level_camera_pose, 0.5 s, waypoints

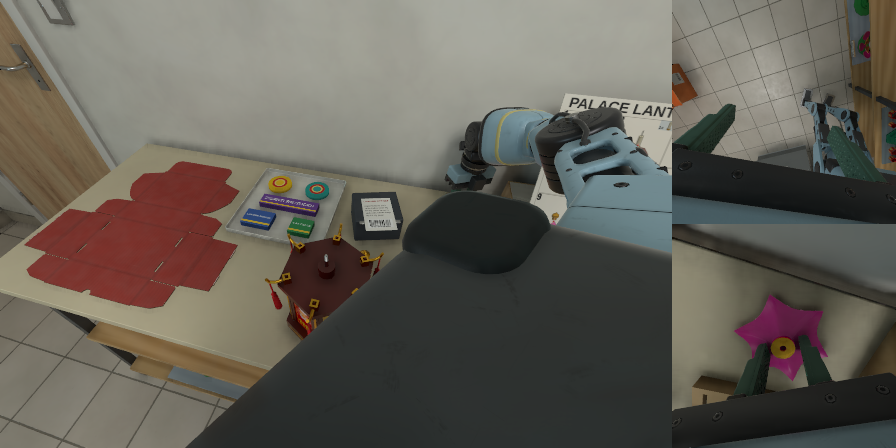R 350 587 646, 0 100 -1, 97 1 25, 36. L -434 247 -215, -1 100 0, 71 0 71, 110. Base. Head -45 46. Camera 1394, 0 72 69, 100 0 0
R588647412500600499597501525036 L391562196499600500571500571110 B500500500 E500500

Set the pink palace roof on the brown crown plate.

R588647412500600499597500525000 L391562196500600500571500571110
